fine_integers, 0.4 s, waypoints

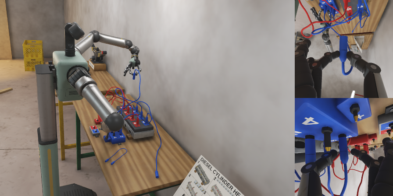R 335 -65 91, 40 73 -56, -87 50 3, 29, tips 0 -24 144, 23 87 140, 0 23 146, -23 87 140. L 568 130 443, -26 -73 -63, 94 -34 0, 11, tips 0 14 145, 23 -78 145, 0 -15 146, -23 -78 145. Base. Camera -190 -1623 1026, 42 82 -38, 90 -42 9
33466,-6535,9127,-11067,19421,6262,2908,0,-2381,14372,2303,8663,14039,0,2298,14604,-2303,8689,14034,56812,13012,44288,20144,14147,-9590,1110,0,1390,14460,2303,-7784,14505,0,-1490,14568,-2303,-7785,14498,0,0,0

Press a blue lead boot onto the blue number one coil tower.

33390,-6853,9770,-11153,19385,6312,3433,0,-2668,14475,2303,10239,13002,0,2628,14597,-2303,10147,12969,56818,13001,44279,20132,14144,-9594,24,0,-613,13461,2303,-7702,14580,0,1421,13058,-2303,-7686,14494,1,-12,2
